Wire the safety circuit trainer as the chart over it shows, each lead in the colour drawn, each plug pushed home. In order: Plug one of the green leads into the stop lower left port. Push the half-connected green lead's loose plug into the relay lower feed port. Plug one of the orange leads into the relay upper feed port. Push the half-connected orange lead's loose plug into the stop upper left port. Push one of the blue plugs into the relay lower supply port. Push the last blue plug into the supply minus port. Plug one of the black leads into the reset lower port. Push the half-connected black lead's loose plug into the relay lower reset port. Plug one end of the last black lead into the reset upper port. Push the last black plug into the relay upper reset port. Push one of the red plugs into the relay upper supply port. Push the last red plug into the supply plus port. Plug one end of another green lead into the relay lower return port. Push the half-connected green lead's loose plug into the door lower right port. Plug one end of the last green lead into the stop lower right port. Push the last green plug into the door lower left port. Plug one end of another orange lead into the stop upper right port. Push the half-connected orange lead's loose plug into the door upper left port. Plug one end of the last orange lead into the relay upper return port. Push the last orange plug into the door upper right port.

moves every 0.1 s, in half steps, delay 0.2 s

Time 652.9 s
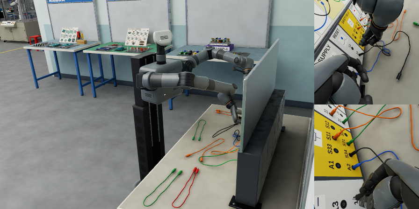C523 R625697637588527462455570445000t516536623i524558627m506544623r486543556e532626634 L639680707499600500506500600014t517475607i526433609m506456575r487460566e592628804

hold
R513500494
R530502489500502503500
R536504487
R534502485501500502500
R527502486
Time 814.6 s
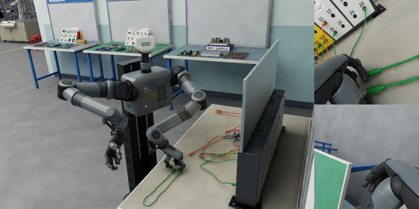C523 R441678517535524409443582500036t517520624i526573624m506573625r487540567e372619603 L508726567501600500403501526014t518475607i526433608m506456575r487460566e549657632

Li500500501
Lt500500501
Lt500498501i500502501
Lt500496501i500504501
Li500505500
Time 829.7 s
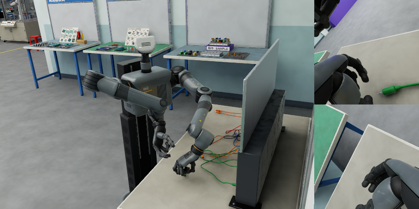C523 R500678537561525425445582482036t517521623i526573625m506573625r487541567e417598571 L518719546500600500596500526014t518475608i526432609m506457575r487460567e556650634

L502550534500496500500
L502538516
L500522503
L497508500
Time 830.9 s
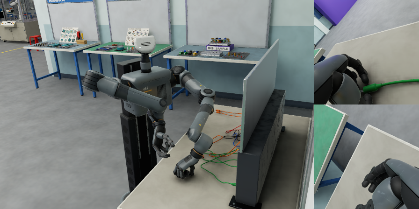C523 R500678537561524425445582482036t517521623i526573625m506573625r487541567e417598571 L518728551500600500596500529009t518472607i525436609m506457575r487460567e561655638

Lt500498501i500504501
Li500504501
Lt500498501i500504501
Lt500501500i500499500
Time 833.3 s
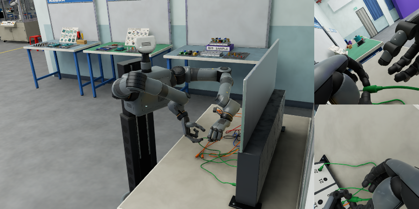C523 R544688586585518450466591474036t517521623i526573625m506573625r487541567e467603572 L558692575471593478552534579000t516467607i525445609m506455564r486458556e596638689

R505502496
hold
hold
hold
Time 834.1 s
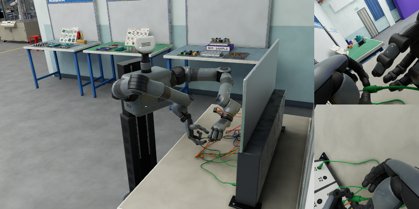C523 R549690584585517450466591475036t517521623i526573625m506572625r487541567e470606573 L559693575471593478551535579000t516467607i525445609m506455564r486458556e596638690

R532512485491518495500t500503500i500497500m500497500
R519508492495512497500t499500500i500499500m500499500
Rt500505499i500497499m500497499r500500498
Rt500499500i500501500m500499500r500499500
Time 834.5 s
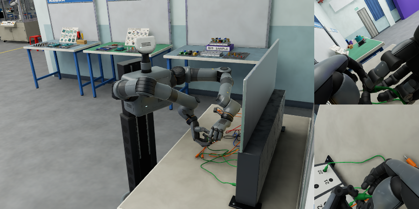C523 R555692580579511439467590473025t517525623i525567625m506567625r487541567e478611576 L559693575470593478550535579000t516467607i525445609m506455564r486458556e596638690

R499498498t501505499i500498499m500497499r500500499
Rt500500501i500500501m500501501r500500501
Rt500502500i500499500m500499500
R502500499t500507499i500497500m500496499r500500498
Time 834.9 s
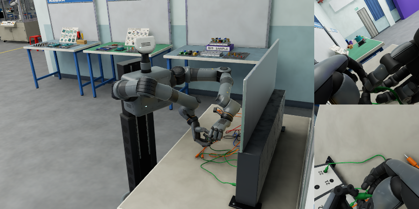C523 R555692580578510438467590473021t517528623i525566624m506565624r487540566e479612576 L559692575471593478551535579000t516467607i525445609m506455564r486458556e596638690

Rt500499500i500501500m500501500r500499500
R502500499i500501500r500500501
Rt500496501
hold
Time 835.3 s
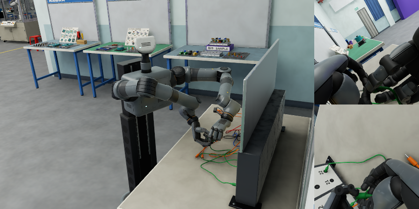C523 R556693580578510438467590473018t517530623i525565624m506564624r487540566e479612576 L559693575471593478551535579000t516467607i525445609m506455564r486458556e596639690

hold
Rt500505500i500496500m500495500 Lt504491496i499509494
Rt500506500
Ri500496500m500495500
Rt500505500i500496500m500495500
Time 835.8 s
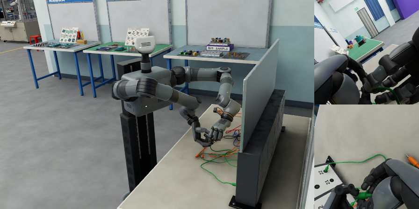C523 R556693580578510438467590473021t517528624i525565624m506565625r487540567e479612576 L559693575471593478551535579000t516467607i525445609m506455564r486458556e596639690

Rt500504500i500496500m500495500
Rt500499500i500496500m500495500
Rt500499500i500501500m500495500
Ri500501500m500495500
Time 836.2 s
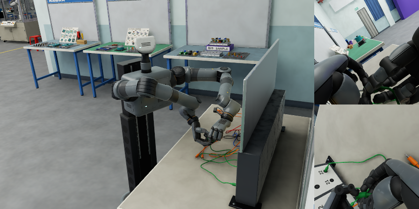C523 R556693580578510438467590473010t517534624i525561624m506559625r487540567e479612576 L559693575471593478551535579000t517467607i525445609m506455564r486458556e596639690

Rm500495500
Rm500494500
Rt500503499i500499500m500499499
Rt501515496i499493498m500494496r500500498
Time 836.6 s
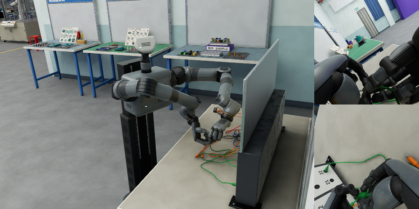C523 R556693580578510438467590473008t517532624i525561625m506552625r487540567e479612576 L559693575471593478551535579000t517467607i525445609m506455564r486458556e596639690

Rt503526490i499487496m500489493r500500497
Rt504532485i499484494m500485491
Rr500500497
R499500498r500500497
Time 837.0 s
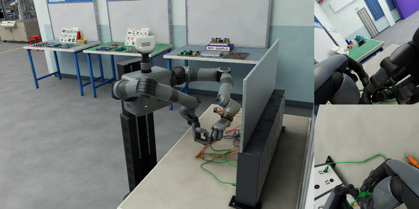C523 R556693580578511438467590473002t516536623i525559625m506550624r487541566e479612576 L559692575471593478551535579000t517467607i525445609m506455564r486458556e596638690

Rt505529487m500491495r500500497
Ri499483493r500500497
Rt505529486i499482493r500500497
Lt502494498i499506497
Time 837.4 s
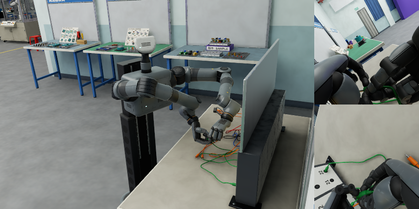C523 R556692580578510438467590473000t516539622i525560625m506545621r487541562e479612576 L559693575471593478550535579000t517467607i525445608m506455564r486458556e596639690

Rt505530486m500490494r500501497 Lt501498499i500501499
R500500500 Lt500501500i500499500
Lt500501500i500499500
Rr500501499 Lt500502500i500498500
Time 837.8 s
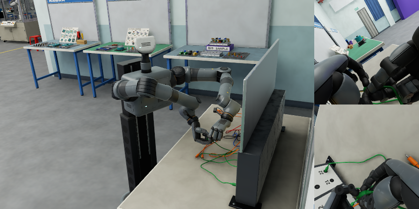C523 R556693580578510438467590473000t516539623i525560625m506545622r487541559e479612576 L559693575470593478550535579001t517468608i525445609m506455564r486458556e596639690

Lt500503500i500498500
Lt501507500i501491500m500501503r500501502
Lt501510500i501490500m500500506r500501505
Lt501509500m500500506r500500506
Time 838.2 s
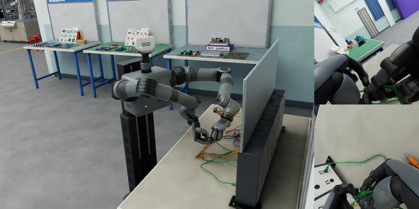C523 R556693580578510438467590473000t516539623i525560625m506545622r486542557e479612576 L559693575470593478551535579004t517470608i525442609m506455564r486458556e596639690

Lt500507499m500500506r500501506
L500498500m500500505r500501505
L503496498t501501499m500500504r500501504
L510490497t501499500
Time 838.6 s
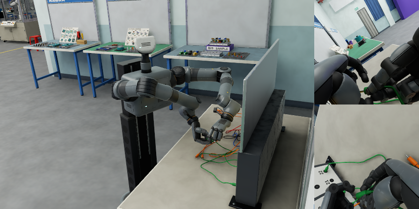C523 R556693580578510438467590473000t516539623i525560625m506545622r486543557e479612576 L559693575471593478551535579019t517480608i526433609m506456570r487459563e596639690

L523478500500498500500t501497500
R500498497 L540472512503492498500t500495501m500500501
R503496490497498502500 L558472541509486493500
R510492474495492507500 L566476570514480489500t499497500e499448570
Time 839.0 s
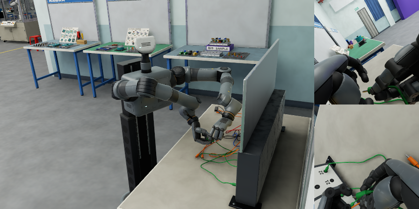C523 R556693580578510438467590473000t516539623i525560625m506545622r486543557e479612576 L561690575471593478550535579019t518480607i526433609m506456574r487460566e596638690

R524482443490484516500 L571480586517476486500e492438580
R533472413486478524500 L573482592518476483500
R538470393484474528500 L573482592519476485500
R537478389484474528500e474486490 L572482591519476485500
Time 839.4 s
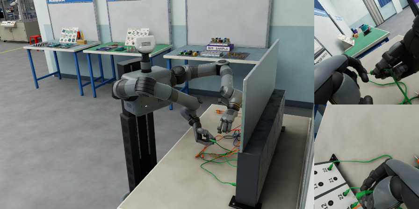C523 R558691576580512441465588469000t516539623i525560625m506545622r486543557e477610575 L573686585479596482542526587015t517476608i526433609m506456575r487460566e596628704

R529506392486478524500e487504490 L574484590519476485500
R520534403489484519500e497528487 L567486585517478486500
R508562414494490512500e504544486 L551490564513484490500
R501578428498492507500 L533492538508490494500
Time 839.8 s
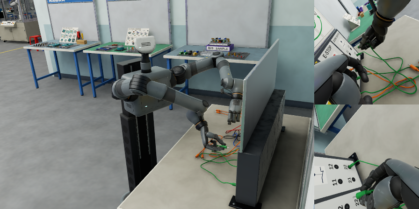C523 R566687554586523454455576453000t516539623i525560625m506545622r486543557e471608573 L590682605493599492528510596014t517475607i526433609m506456575r487460566e590620721

R497588441 L515496516506494498500
R495584458
R495568471
R495546484
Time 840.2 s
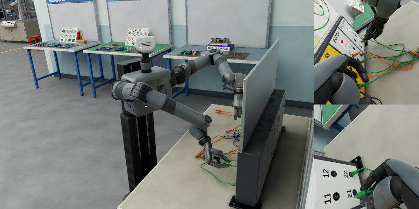C523 R568703535587528460453570446000t516539623i525560625m506545622r486543557e473619570 L600680618499600499517501599014t517475607i526433609m506456575r487460566e587617727

R497522492
hold
R500500503 L498500501
hold
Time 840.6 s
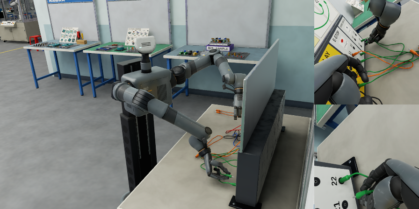C523 R567713530587528460453570446000t516539623i525560625m506545622r486543557e474626569 L600680618499600500517500599014t517475607i526433609m506456575r487460566e587617727

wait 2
R498500501
hold
R498500501
hold
